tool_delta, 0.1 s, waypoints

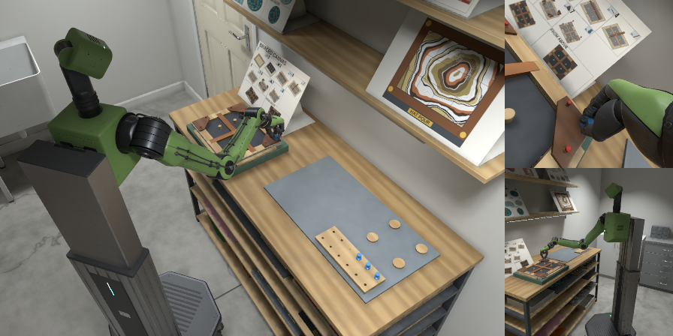R 33 1214 1446, 13 99 0, 64 -9 76, 2, tips 15 37 124, 24 53 126, 6 55 125, -10 42 57. Base. Camera 1294, -4 70 72, 100 6 0

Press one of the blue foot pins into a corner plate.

R500500501500500500503t500498500i500503500m500502500r500500500 B500500500
